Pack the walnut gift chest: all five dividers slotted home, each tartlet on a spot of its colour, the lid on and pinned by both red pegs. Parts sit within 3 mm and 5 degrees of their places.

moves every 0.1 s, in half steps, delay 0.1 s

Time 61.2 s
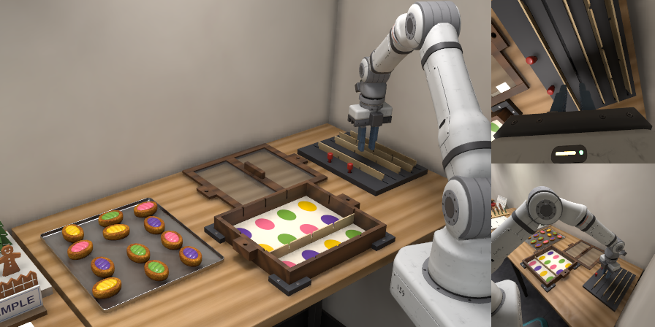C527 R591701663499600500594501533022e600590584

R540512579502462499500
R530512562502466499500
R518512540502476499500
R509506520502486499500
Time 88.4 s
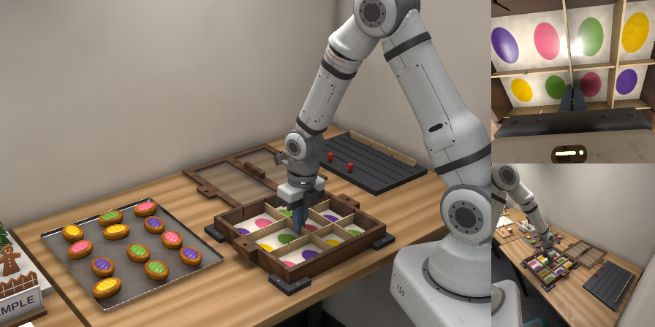C527 R536713577500600501579500561003e566572547

hold
hold
hold
R500492500
R500478500
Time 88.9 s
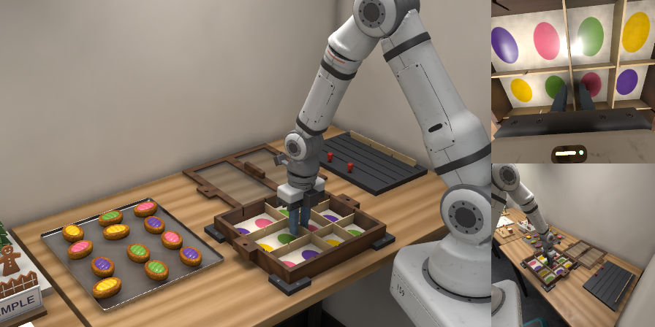C527 R536714577500600501579500561022e566572547

R500466500
R500456500
R509454514
R526460539
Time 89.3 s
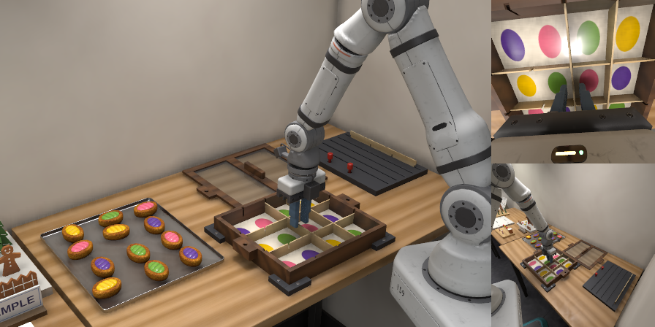C527 R536707577500600501579500561022e570568543

R543470568
R553480585
R558486592501500497500
R560490593
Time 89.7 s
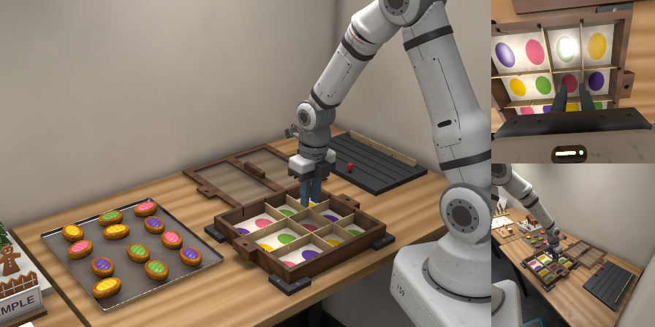C527 R544700590499600500579500561022e578566546

R561494595
R561496595503500497500
R560498593
R560500593
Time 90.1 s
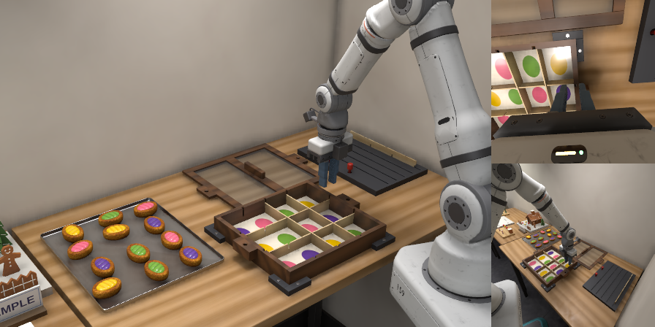C527 R558698610501600501579499561022e584569555

R561500595502502499500
R561500595
R560502593501500497500
R558502594
